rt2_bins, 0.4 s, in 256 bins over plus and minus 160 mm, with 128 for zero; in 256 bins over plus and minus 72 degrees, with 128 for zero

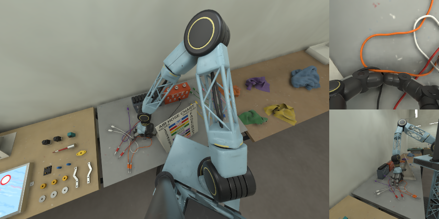R 134 442 16, -28 -3 -96, -38 92 8, 0, tips 0 -13 158, 30 102 173, 0 7 160, -30 102 172. Camera -1 229 867, 42 19 -89, 40 -92 0

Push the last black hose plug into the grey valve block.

0 128 128 128 128 128 128 216 128 123 128 128 137 120 128 136 129 128 135 122
